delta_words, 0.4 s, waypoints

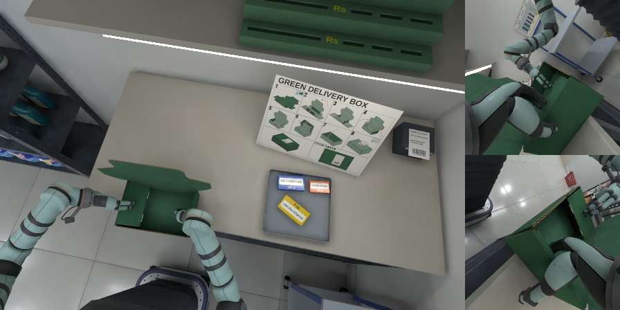R -137 986 124, 29 93 22, -94 25 22, 81, tips 13 -6 103, 18 91 103, 3 90 105. L -369 938 160, 31 93 19, -94 27 20, 39, tips 13 -13 104, 18 -65 105, 4 -65 105. Base. Camera 1861, 1 94 34, 100 -1 0

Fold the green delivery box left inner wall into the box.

R right 2 down 5 tipnear 1 tipright 1t500500500i500502498m502498501 L down 28 near 1 tipaway 3 ccw 4 tipleft 15 close 1t500500500i500501501m500500500 B500500500
